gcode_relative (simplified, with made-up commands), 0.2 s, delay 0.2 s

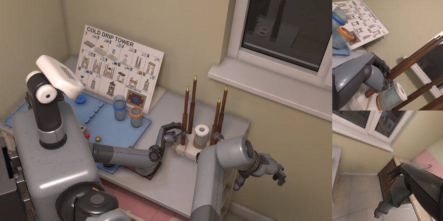R 541 -225 1279, 0 0 -100, 100 0 0, 96, tips 17 -13 122, 29 106 123, 6 107 125, -18 107 121. L 589 307 908, 100 -7 3, -7 -100 -4, 13, tips 18 -32 123, 25 -62 125, 6 -61 125, -14 -43 57. Base. Camera -14 -780 2315, 30 62 -72, 91 -40 3

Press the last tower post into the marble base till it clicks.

T2 G91 G1 X0.2 Y-0.5 Z-1.4 A0.0 B0.0 C0.0 S0.1
T2 M100 (thumb) 0.5 -1.0 -0.9
T2 M100 (index) 0.0 -2.1 1.0
T2 M100 (middle) 0.0 1.1 0.1
